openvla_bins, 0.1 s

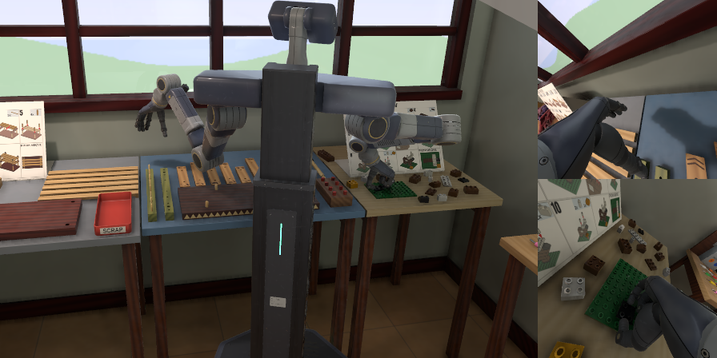R 415 39 1963, -7 89 46, 98 -1 19, 17, tips 17 23 109, 17 64 108, 7 45 63, -10 43 56, -22 42 51. L -443 -187 2027, -3 92 39, 78 26 -57, 96, tips 15 12 123, 21 -106 124, 4 -106 125, -13 -107 122, -28 -104 102. Base. Camera 804, 3 -92 -39

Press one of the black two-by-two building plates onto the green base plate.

128 128 127 128 128 128 52 128 126 128 128 129 128 128 128 128 128 128 128 128 128 128 128 128 128 128 128 128 255 128 128 128 128 128 128 128 128 128 128 128 128 128 128 128 128 128 128
